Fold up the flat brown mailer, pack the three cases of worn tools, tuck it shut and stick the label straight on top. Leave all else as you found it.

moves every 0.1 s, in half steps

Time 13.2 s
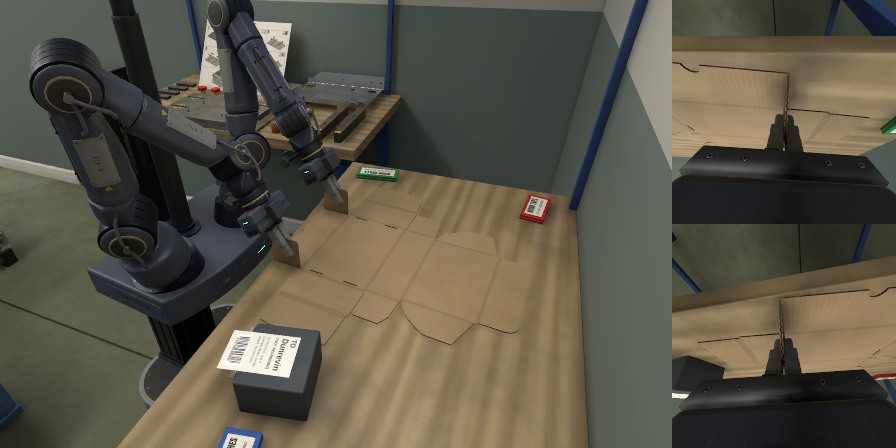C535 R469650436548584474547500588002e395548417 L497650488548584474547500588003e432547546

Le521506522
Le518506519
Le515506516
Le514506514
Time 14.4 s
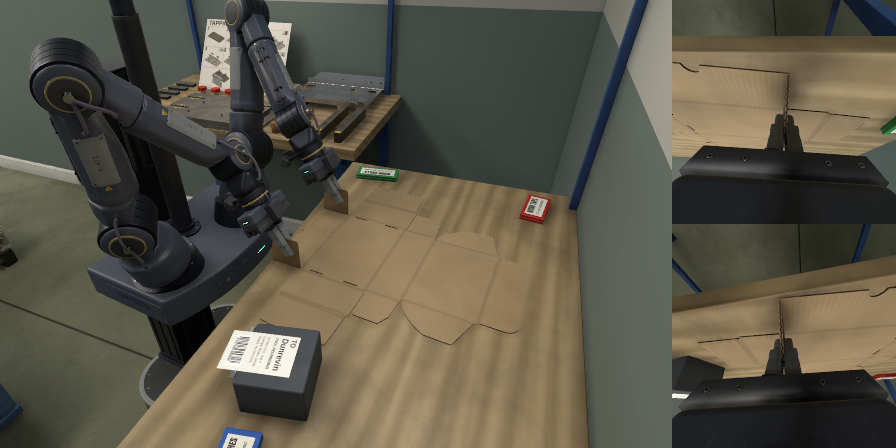C535 R469650436548584474547500588002e395547417 L497650488548584474547500588003e440550555

Le508504509
hold
R501498499504500510500 L504498499505500509500
R506496494512500521500 L507496496512500519500
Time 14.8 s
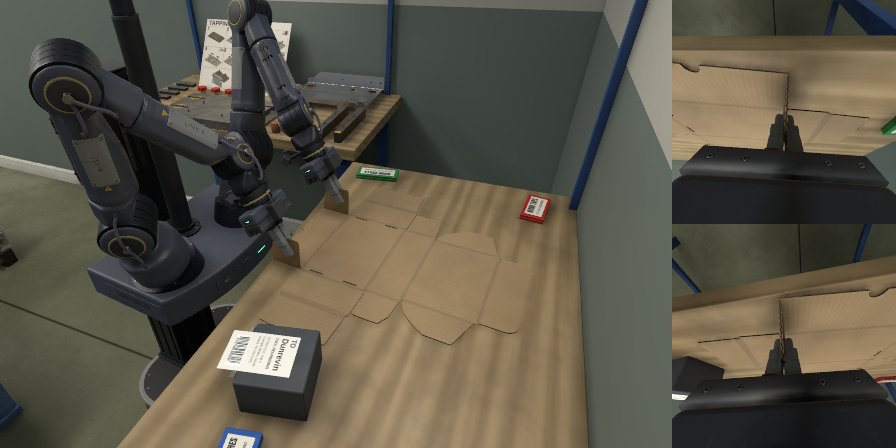C535 R470650435544587476547500588002e395548416 L498649487543587476547500588003e442550555

R509496492516500531500 L509494495516500529500
R510494493518500536500 L511494495519500534500
R511496492521500539500 L513496493522500537500
R513498490523500541500 L513498493523500541500e561498439
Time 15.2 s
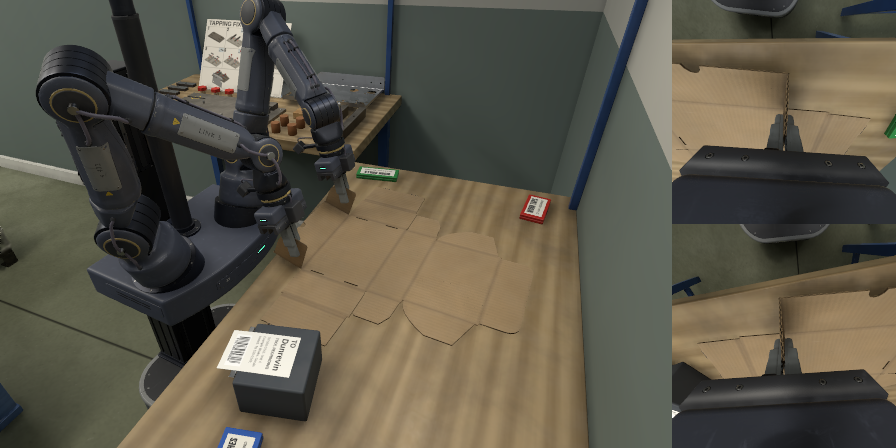C535 R473649434519598490547500588002e400549413 L501648486518598490547500588003e451550548

R513500490523500544500 L513500493525500543500
R513500493523500544500 L513500493526500544500
R513502493525500546500 L513502493525500546500
R514504492525500546500e585548470 L514504492525500546500
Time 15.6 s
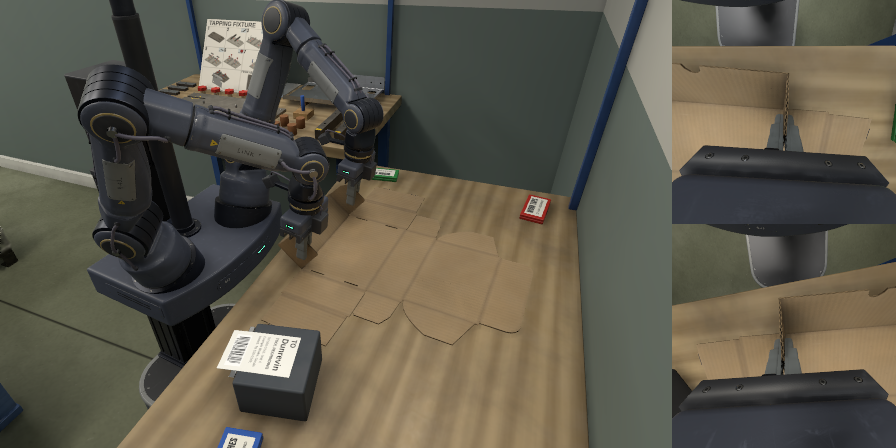C535 R476649432485598509547500588002e415555408 L504648484484598508547500588003e466551533

R514506492523500544500 L513506493525500543500
R513508493522500543500 L513506493523500541500
R509510495522500540500 L511508495522500540500
R509510495521500539500 L509508495521500536500
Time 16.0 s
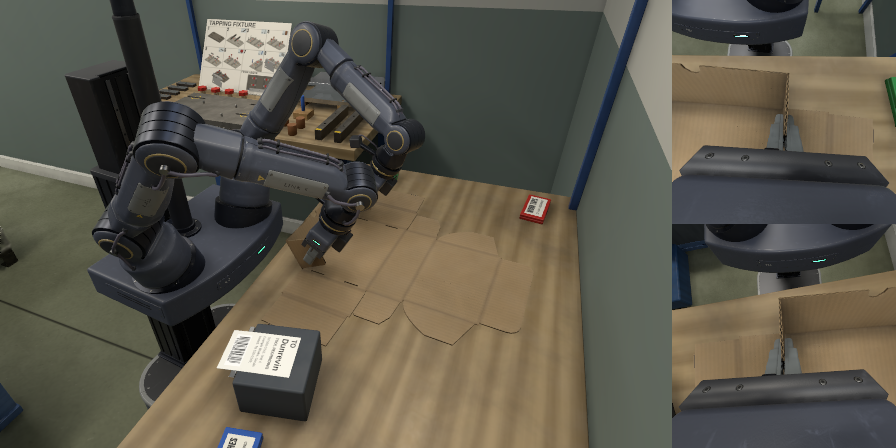C535 R479650430454586525547500588002e433568403 L507650482454585524547500588003e483561518

R506510494518500533500 L507508496518500533500
R504510496516500529538 L506508497516500529538
R501508499510500519500 L501506499510500519500
hold
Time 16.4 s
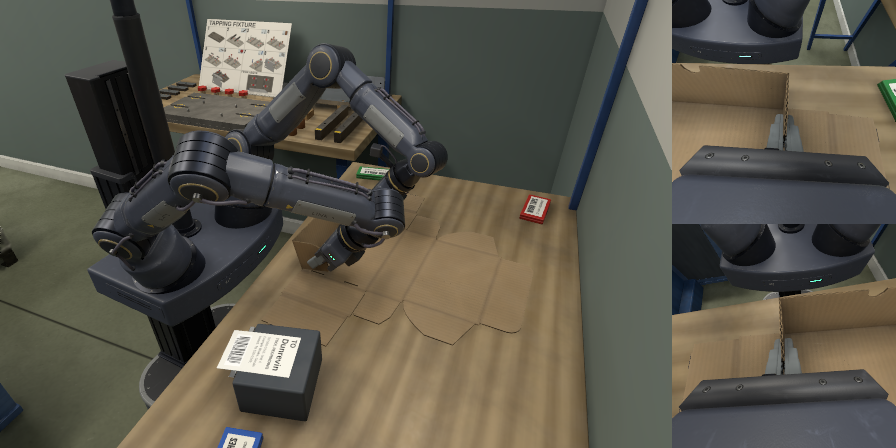C535 R481651430440573533547500588007e443578402 L509651481439573532547500588003e492571509

hold
hold
hold
hold
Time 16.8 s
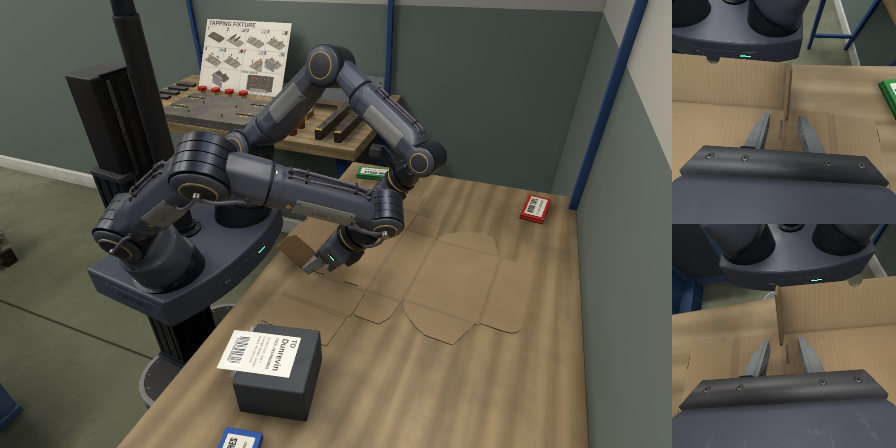C535 R480652430440573532547500588040e443579402 L508651482440573532547500588041e492571509

R499498499500500500500
hold
R499500501
hold
